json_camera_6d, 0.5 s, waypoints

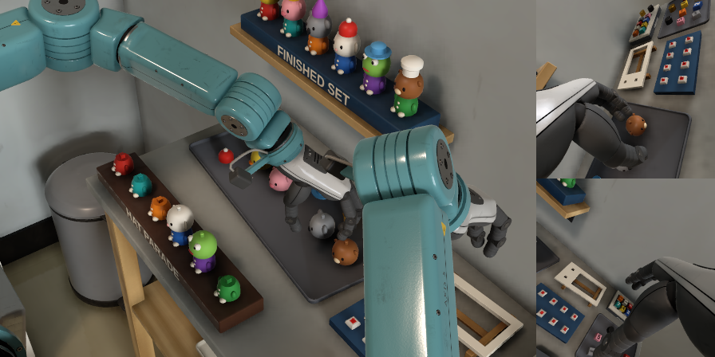R 189 92 773, 0 75 66, 82 -38 43, 96, tips 15 -12 123, 21 106 124, 4 106 125. L 75 70 1050, -1 75 66, -99 -8 7, 51, tips 15 -13 124, 24 -79 125, 6 -80 126. Base. Camera 832, 0 -75 -66
{"right": {"position": [0.189, 0.092, 0.773], "rotation": [-0.573, -0.541, 0.616, 0.820, -0.382, 0.427], "gripper": 0.096, "thumb": [0.015, -0.012, 0.123], "index": [0.021, 0.106, 0.124], "middle": [0.004, 0.106, 0.125]}, "left": {"position": [0.075, 0.070, 1.050], "rotation": [-0.105, 0.660, -0.744, -0.994, -0.075, 0.074], "gripper": 0.051, "thumb": [0.015, -0.013, 0.124], "index": [0.024, -0.079, 0.125], "middle": [0.006, -0.080, 0.126]}, "base": [0.000, 0.000, 0.000]}

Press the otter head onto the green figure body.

{"right": {"position": [0.189, 0.092, 0.773], "rotation": [-0.573, -0.542, 0.615, 0.820, -0.382, 0.427], "gripper": 0.096, "thumb": [0.015, -0.012, 0.123], "index": [0.021, 0.106, 0.124], "middle": [0.004, 0.106, 0.125]}, "left": {"position": [0.117, 0.081, 1.073], "rotation": [-0.088, 0.663, -0.744, -0.996, -0.054, 0.069], "gripper": 0.051, "thumb": [0.015, -0.013, 0.124], "index": [0.024, -0.080, 0.126], "middle": [0.006, -0.080, 0.126]}, "base": [0.000, 0.000, 0.000]}
